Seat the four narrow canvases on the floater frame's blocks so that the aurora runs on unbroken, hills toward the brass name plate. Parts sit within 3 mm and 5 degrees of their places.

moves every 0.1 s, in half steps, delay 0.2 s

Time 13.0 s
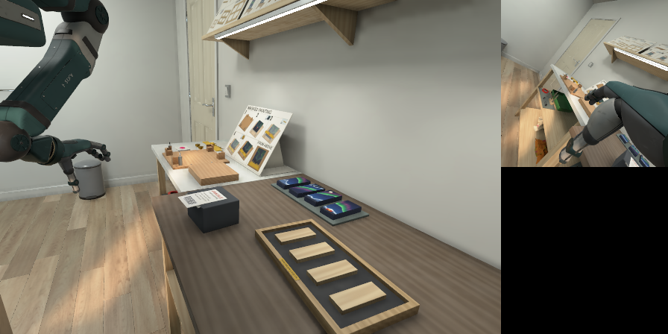C517 R394560418507588547522452585096t515488623i521606624m504606625e400464428

hold
Rt500499499i500502499
Rt500492497i500509496m500505498
Rt498485492i500520489m500514492
Rt499480487i500522484m500520486
Rt500484487i500517487m500514489
Ri500510489m500511490
Rt501495495i500504495m500506495
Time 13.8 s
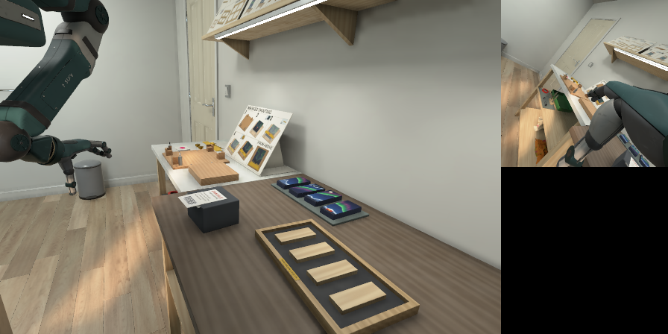C517 R394560418507588547522452585096t514472614i521624614m504623615e400464428

Rt501498498
hold
B500500498
B501500492
B502500483
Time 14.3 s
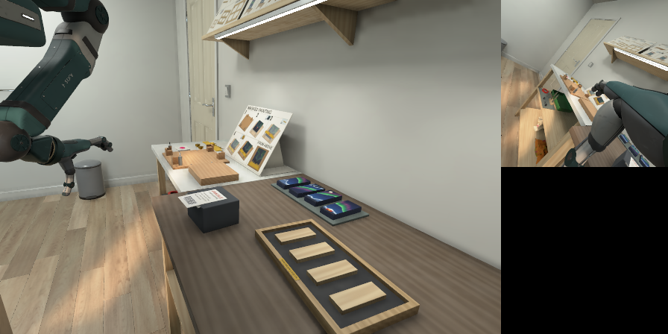C517 R394560418507588547522452585096t515464607i521630607m504630608e400464428

B504500474
B505500467
B506500459
B507500451
R501500498 B508500445
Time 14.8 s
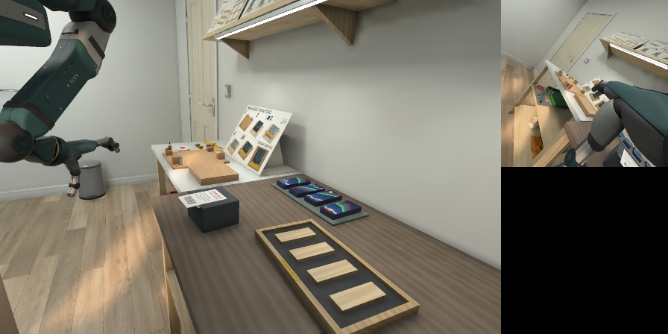C517 R402560416511588547529452583096t515464607i521630607m504630608e410464425

R503500499 B508500439
B509499433
B510499428
B511499424
B511499421
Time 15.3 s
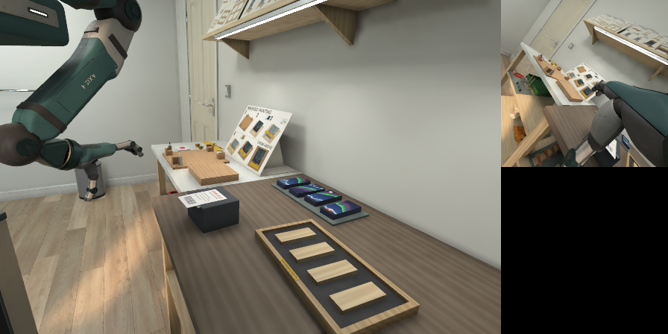C517 R421560407521588543547452575096t515464607i521630607m504630608e432464413

B512499418
B512499416
B512499415
B512499415
B512499415
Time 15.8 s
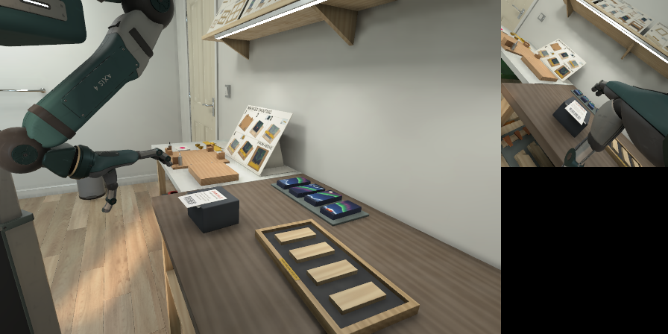C517 R442560389532588535567452558096t515464607i521630607m504630608e455464391

B512499417
B511499420
B511499423
B510499427
B510499432
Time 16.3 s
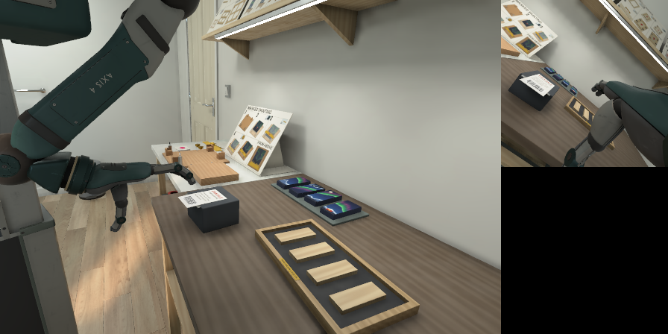C517 R458560365542588524581452535096t515464607i521630607m504630608e471464363

B509499438
B508499444
B507499450
B506499457
B505499465
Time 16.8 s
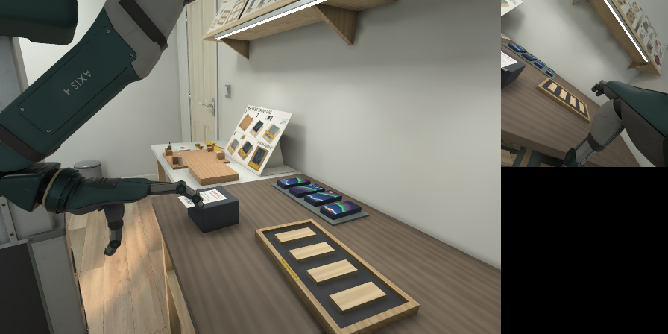C517 R465560344546588513587452515096t515464607i521630607m504630608e477464340

B503499473
B502500481
B501500489
R499500502 B501500498
B501500505
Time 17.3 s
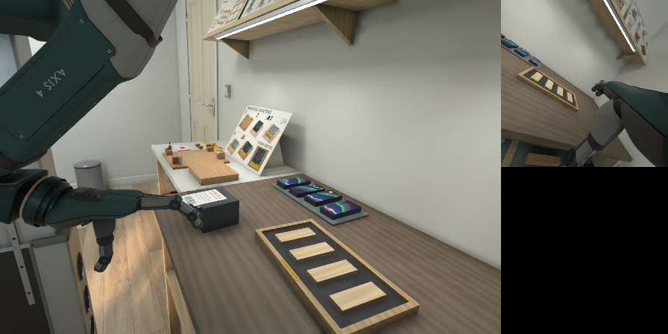C517 R466560334547588508588452506096t515464607i521630607m504630608e478464331

B501500513
B501500520
B501500527
B502500533
B503500540
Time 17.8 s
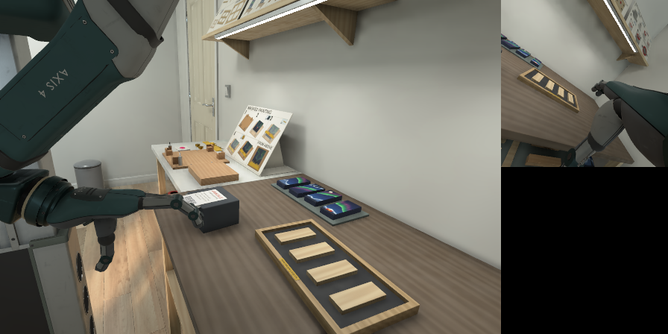C517 R466560336547588510587452509096t515464607i521630607m504630608e478464335

B503500546
B503500552
B504500558
R499500502 B505500563
B505500567
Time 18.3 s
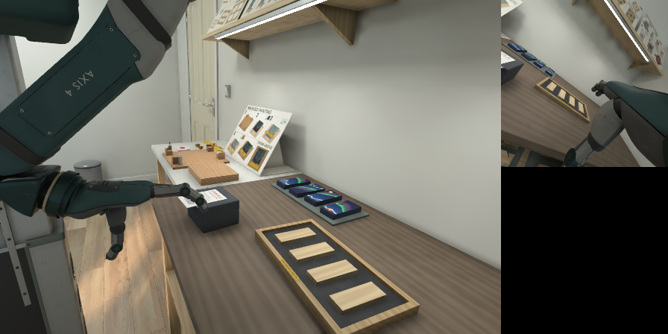C517 R466560348544588518585452523096t515464607i521630607m504630608e478464349

B505500571
B505500575
B505500579
B505500582
B506500584
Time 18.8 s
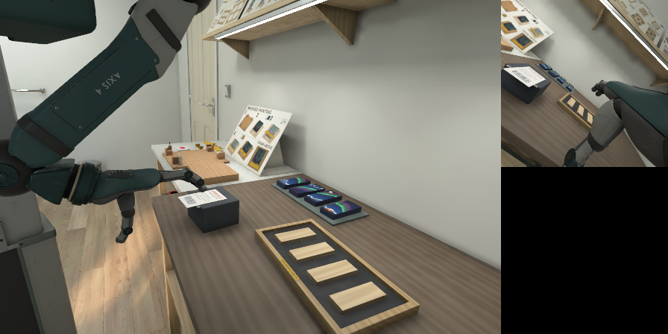C517 R461560365538588529576452544096t515464607i521630607m504630608e472464369

B506500586
B506500588
B506500589
B506500588
B506500588
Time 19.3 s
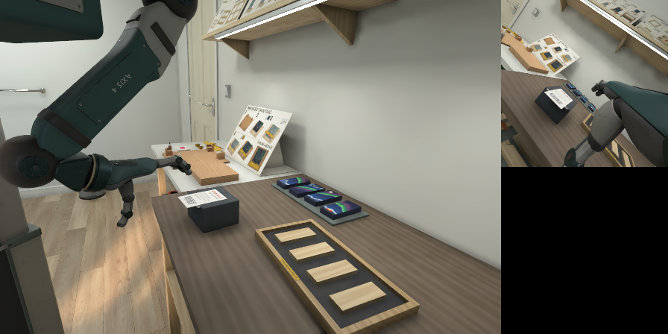C517 R451560383528588539559452565096t515464607i521630607m504630608e459464391

B506500587
B506500585
B506500582
B506500580
B506500577
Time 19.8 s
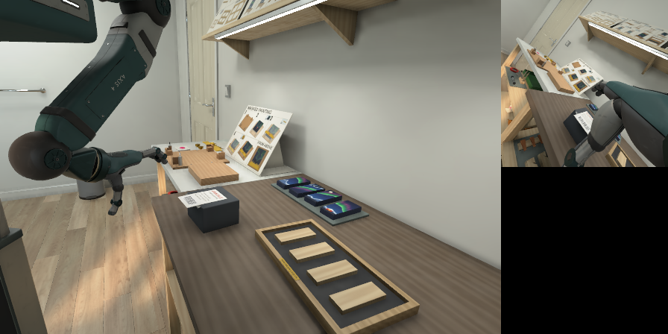C517 R434560397514588546536452580096t515464607i521630607m504630608e440464407

B505500573
B505500569
B505500564
B504500558
B504499552
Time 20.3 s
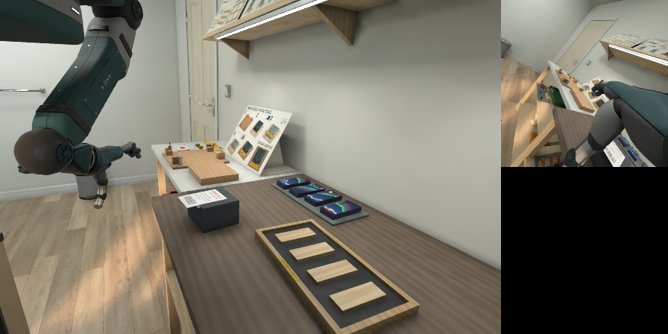C517 R418560404502588548513452587096t515464607i521630607m504630608e422464416

B503499546
B503499540
B503499533
B502499527
B501499521
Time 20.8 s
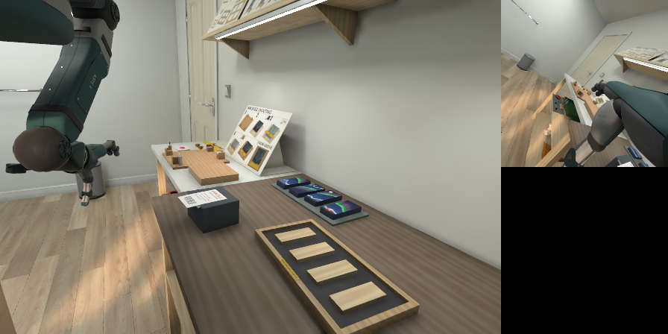C517 R406560407493588547498452588096t515464607i521630607m504630608e409464418

B501499513
R501498498
hold
R502500501
hold
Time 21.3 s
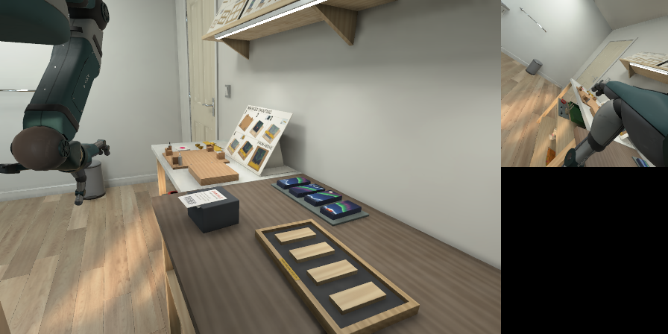C517 R403560407491588547493452588096t515464607i521630607m504630608e405464419

hold
R505500510500502500500t500503502i500496503m500496503 B500500500
R512502523500506500500t500510509i500489510m500489509
R522506543500510500500t500507506i500498501m500499500
R533508561499516502500t500513507i500492504m500496501
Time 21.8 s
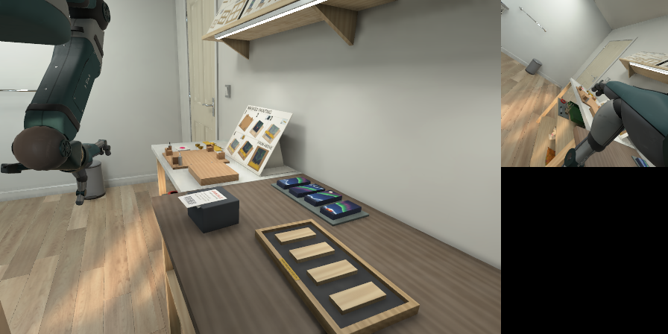C517 R404560409492588547494452588096t515465608i521628608m504628610e407462419

R552506581499522502500t500501500i500495503m500496503
R568506591497524501500i500498503m500497504
R577502594497526501500t500497499i500499502m500497504
R584498592497526501500t500500501
R592494586496524501500m500498501
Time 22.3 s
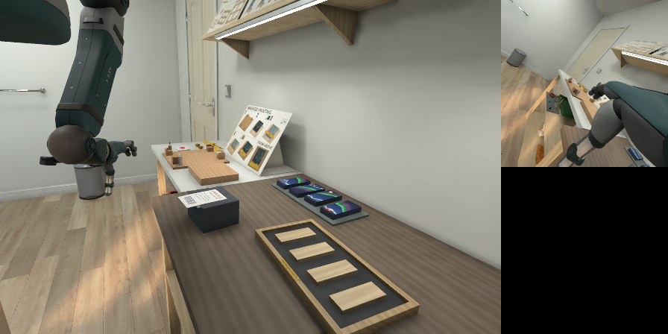C517 R416563428498588547510453588096t515473614i521620615m504622616e422452422

R599490579496524501500t500503502i500496502m500497501
R605484573496524501500t500514506i500488505m500493502
R607480567495524503500t500501500i500501500m500501500
R611476560495522503500i500504498m500502499
R613472553495522503500
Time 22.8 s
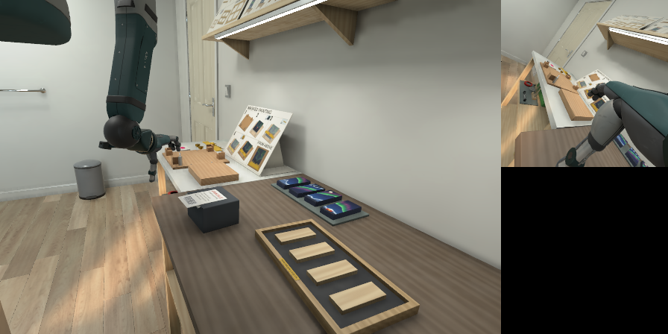C517 R442560449507590544530457585096t515480618i521612619m504616618e440438420

R616470545495522503500
R618466539495522503500m500501500
R619462534495520503500
R620458525495520503500
R620454517494520505500
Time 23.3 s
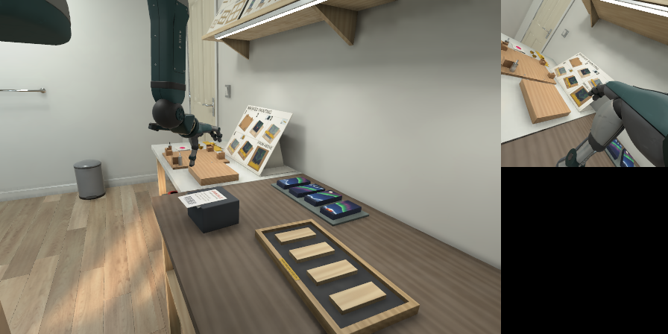C517 R471553462512592538548462579096t515475615i521619616m504619617e454427413

R620452511494520505500
R618448504492520506500
R618444499492518506500
R616440493494518506500
R614440486494518506500
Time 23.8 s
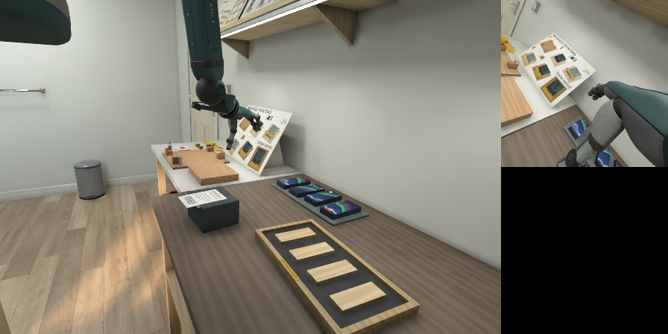C517 R502541465513595530563469571096t515475615i521619616m504620617e465415403

R612436479494518506500
R607432473493518508500
R603428467491518510500
R600424462491516510500
R594422456491516510500
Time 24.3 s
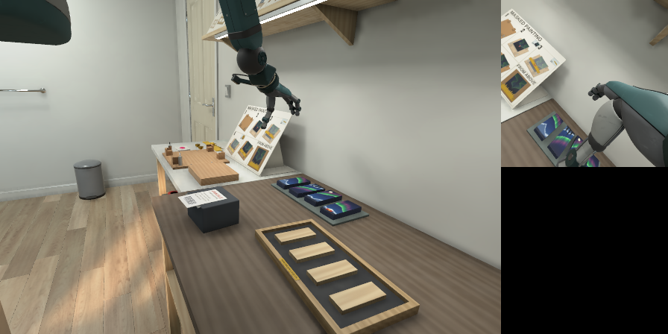C517 R531524460510597522576478561096t515475615i521619616m504620617e472405393

R584422453490516512500
R568428457489514513500
R552436462491512514500
R532454472493508510500
R516472482494504506500
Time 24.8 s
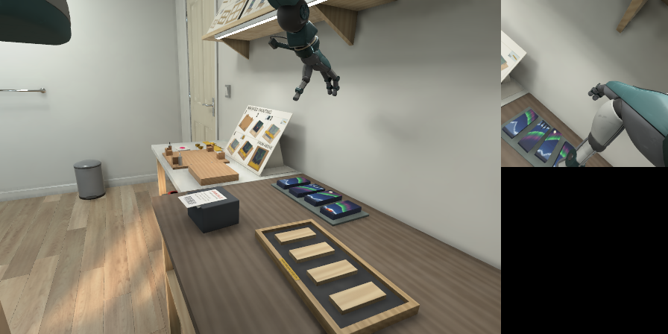C517 R551504449502599513585492551096t515475615i521619616m504620617e475397383

R507486492497502503500
R503496497
hold
hold
hold
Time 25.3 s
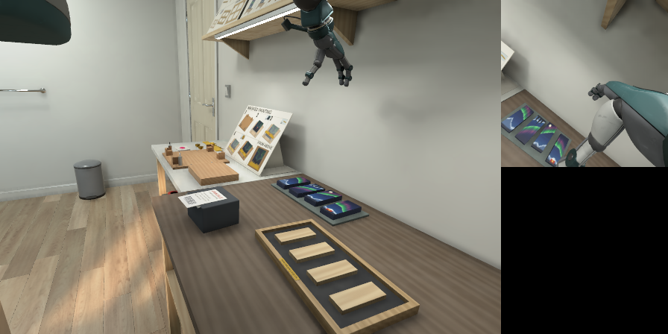C517 R555499446497599510587498549096t515475615i521619616m504620617e475396381

R500504500
R500510500e500512500
R500520500e500520500
R500526500e500528500
R500534500e500534500
R500542500e500542500
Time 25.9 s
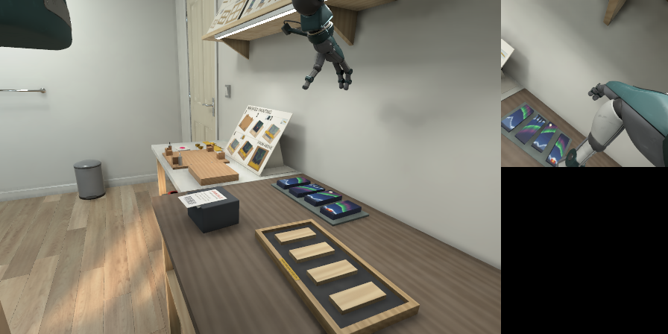C517 R555503446497599510587498549096t515475615i521619616m504620617e475400381

R500548500e502546501
R500552500e503548503
R500548500e502546501
R500544500e500544500
R500542500e500542500
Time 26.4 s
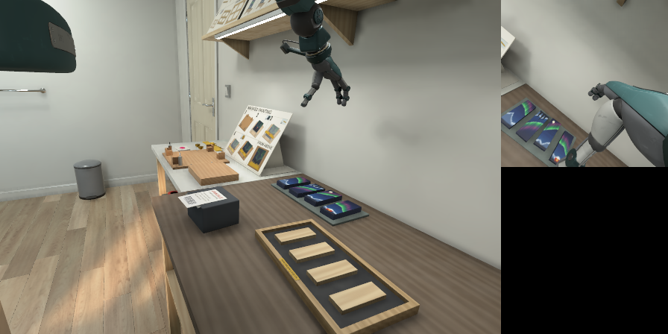C517 R555516446497599510587498549096t515475615i521619616m504620617e476412382

R500538500e500540500
R500538500e500540500
R500538500e500540500
R500542500e500542500
R500542500e500542500
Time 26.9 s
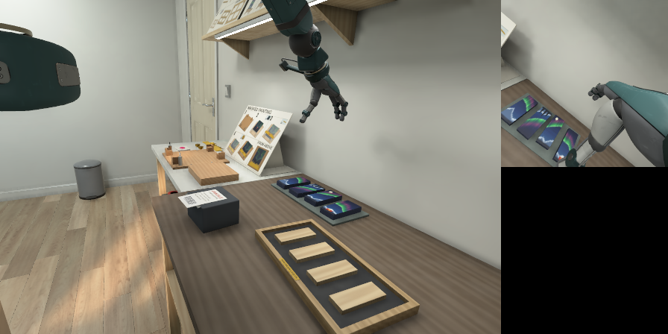C517 R555526446497599510587498549096t515475615i521619616m504620617e476423382

R500540500e500542500
R500540500e500542500
R501542498e500542500
R501540498e500542500
R500542500e500544500
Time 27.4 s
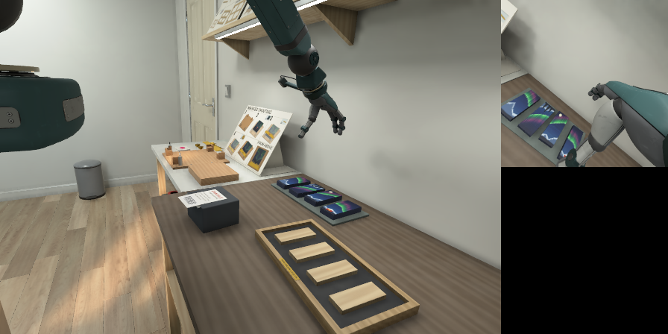C517 R555538446497599510587498549096t515475615i521619616m504620617e476434382

R500546500e500546500
R500548500e502546501
R500544500e500542500
R500538500e500540500
R498540499e500540500
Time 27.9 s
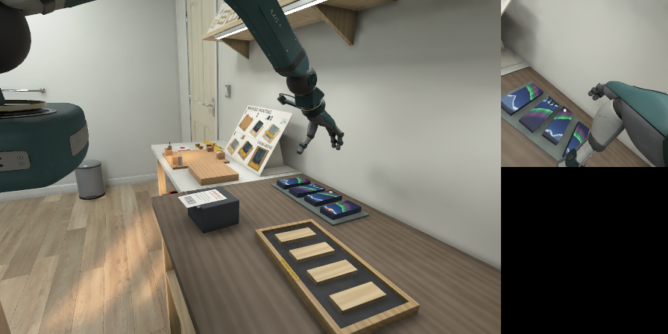C517 R555550446497599510587498549096t515475615i521619616m504620617e476446382

R500540500e500540500
R500540500e500540500
R500540500e500542500
R500542500e500544500
R500544500e500544500
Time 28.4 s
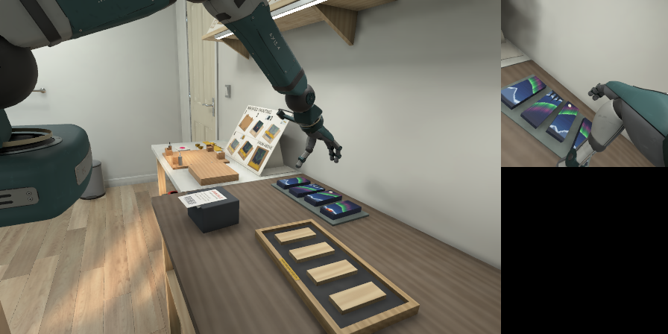C517 R555560446497599510587498549096t515475615i521619616m504620617e476456382

R500542500e500542500
R500542500e500542500
R500542500e500542500
R500540500e500540500
R500536500e500538500
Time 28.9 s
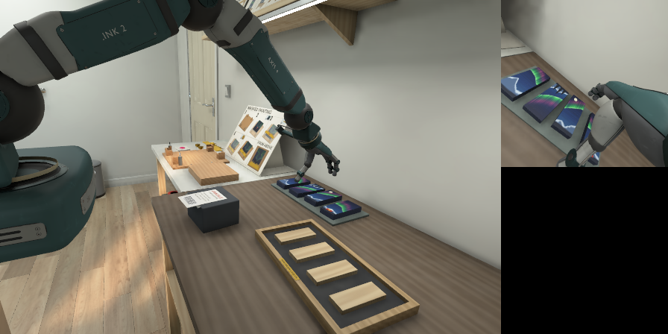C517 R555572446497599510587498549096t515475615i521619616m504620617e476468382

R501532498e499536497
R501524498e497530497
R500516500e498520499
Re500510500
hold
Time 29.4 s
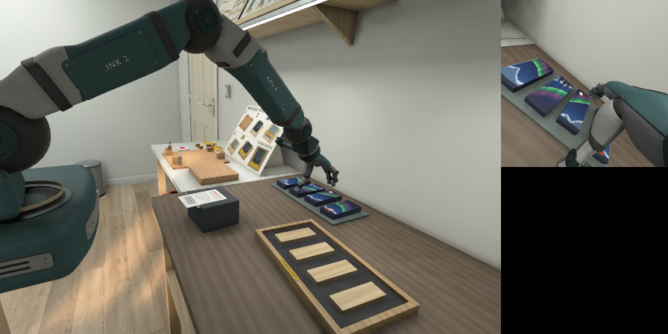C517 R555579446497599510587498549096t515475615i521619616m504620617e475476381

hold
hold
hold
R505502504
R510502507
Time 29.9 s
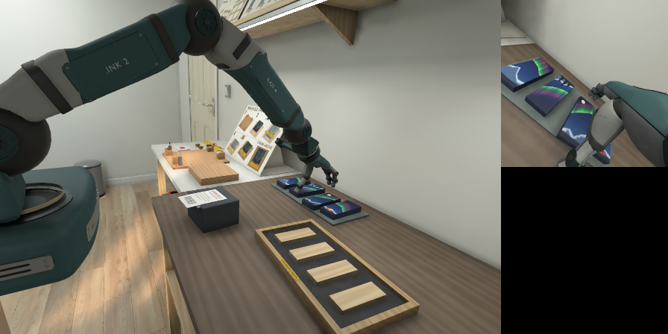C517 R555579446497599510587498549096t515475615i521619616m504620617e475476381

R522504515
R533508521
R540522525
R540534527498500499500
R527542519
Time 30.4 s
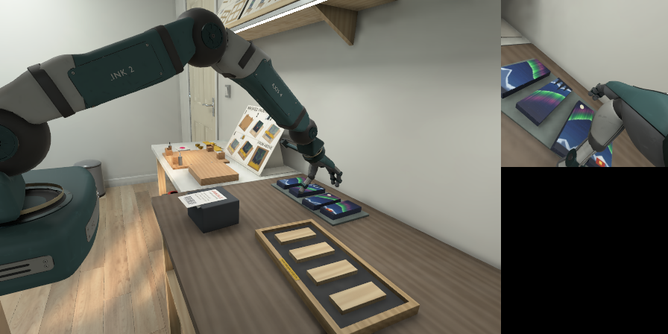C517 R561581450497600509587498549096t515475615i521619616m504620617e479484384

R512542508500500500500
R502532501
R500520500
R500520500
hold
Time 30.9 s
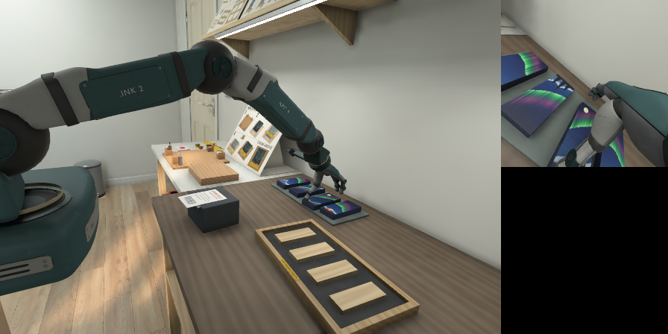C517 R565588453496600508587500549096t515474615i521619616m504620617e482494386

Rt500501501
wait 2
R501514496
R499508496
R497500491504500495500t501502501
R495494484502500492500
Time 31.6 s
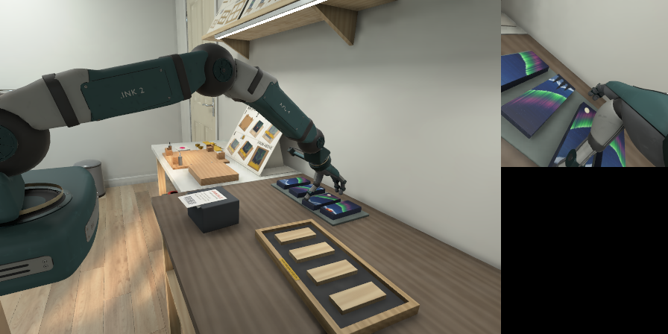C517 R565588453495600507587501549096t515474615i521619616m504620617e482494386

R490498472502498492500
R486506464501498492500
R489520474t499501500
R495528490
R498526499t499499500
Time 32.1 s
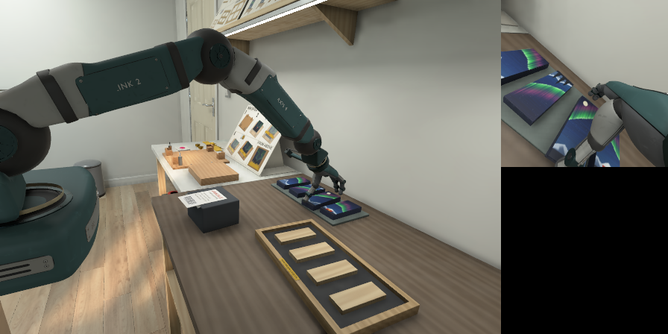C517 R563588447499600508587496550096t516475616i521619616m504620617e481488384

R500516500
hold
R500504500500500500500
hold
hold
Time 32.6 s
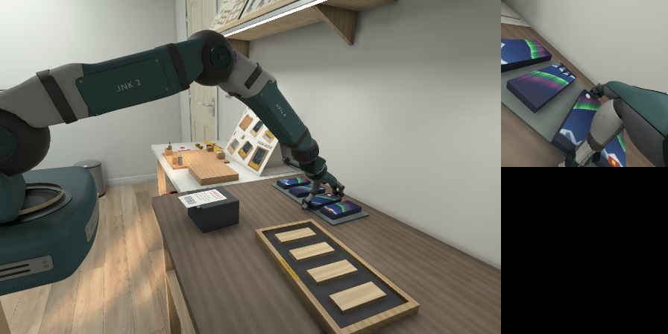C517 R562592447500600509586495550096t515474616i521619616m504620617e481489384

Rt500505503i500496503m500495504
Rt500506503
Rt500504502i500496503m500494504
Rt500499499i500501499m500493504
Rm499492504
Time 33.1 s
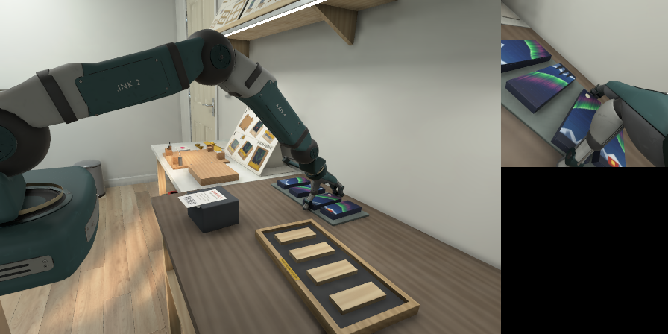C517 R563592447501600509586494550096t515477617i521617618m505618620e481489384

Rm499492504
Rm499491504
Rm499490504
Rm499490504
Rm499489503
hold
Rm499489503
hold
Rm500492502
Rt500504502i500498501m500493501
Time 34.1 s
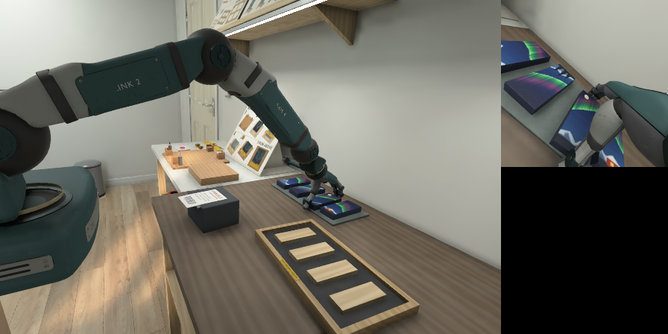C517 R563592447502600510586493550096t515476616i521618616m505616622e481489384

Rt500507503i500496502m500492502
hold
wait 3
R496502501
R494490498
R490470491
